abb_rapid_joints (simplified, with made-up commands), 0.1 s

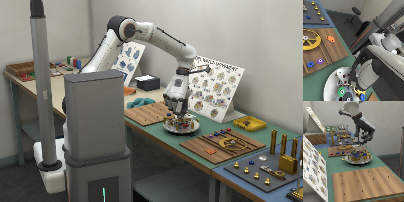R joints 71 31 89 -45 106 126, 165 -505 96, 8 -10 -99, -67 73 -13, 0, tips 25 51 155, 26 79 157, 9 64 89, -14 61 79, -31 59 72. Torso joints 519. Base. Camera -1591 372 872, 87 -36 -34, -38 -92 0
MoveAbsJ [71.4,30.9,88.9,-45.3,105.8,126.2], v10, fine, tool0;
g_MoveTo 0.0;
Set_thumb [24.6,51.5,155.1];
Set_index [26.1,79.1,156.8];
Set_middle [9.1,64.0,89.0];
Set_ring [-14.5,61.4,79.5];
Set_little [-31.1,59.1,72.4];
Set_torso [519.2];
Set_base [0.0,0.0,0.0];

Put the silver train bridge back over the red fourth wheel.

MoveAbsJ [71.4,30.9,89.2,-45.3,105.3,126.3], v20, fine, tool0;
Set_thumb [25.7,61.3,150.3];
Set_index [27.9,70.3,152.4];
Set_middle [9.1,63.7,88.8];
Set_ring [-14.8,61.9,79.1];
Set_little [-30.4,58.9,72.9];
Set_base [0.1,0.0,0.0];
